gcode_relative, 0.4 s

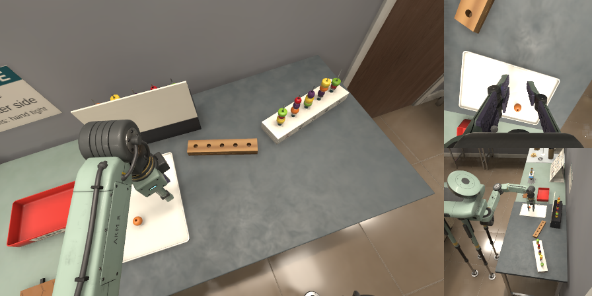R 615 254 956, 0 -1 -100, -97 -24 0, 34. Base. Camera 382 125 1486, 48 -8 -88, -34 -94 -10

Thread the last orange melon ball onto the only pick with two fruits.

G91 G1 X-21.3 Y86.6 Z-16.4
